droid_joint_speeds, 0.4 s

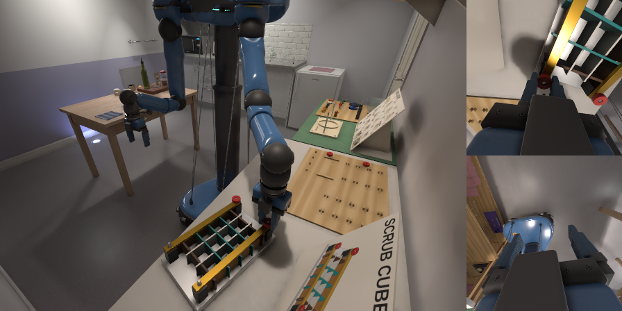R joints 4 -4 119 0 -115 -4, 395 -238 881, 0 0 -100, 0 -100 0, 94. L joints 29 49 43 0 -92 -39, 615 516 903, -1 0 -100, -17 -99 0, 28. Torso joints 701. Base. Camera 1052 610 1400, -77 -37 -53, -44 90 1

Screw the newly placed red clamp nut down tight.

[0.00, 0.00, 0.00, 0.00, 0.00, 0.00, 0.00, 0.00, -0.03, 0.05, 0.01, -0.02, -2.08, 1.00, 0.000, 0.000, 0.000, 0.000]
